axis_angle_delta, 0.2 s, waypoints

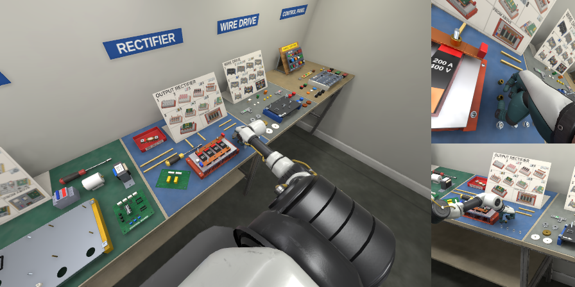R 453 -573 10, 3 -1 -100, 94 -34 4, 12, tips 17 28 107, 17 66 108, 7 44 74, -10 40 66, -22 39 59. Base. Head -40 48. Camera 51 -57 699, 51 -43 -74, -64 -77 0

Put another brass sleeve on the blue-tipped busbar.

position: 0.0 -0.1 -1.3; gripper: 1.2; thumb: 0.0 -0.1 0.0; index: 0.0 0.0 0.0; middle: 0.0 0.0 0.0; ring: 0.0 0.0 0.0; little: 0.0 0.0 0.0
base: 0.0 0.0 0.0
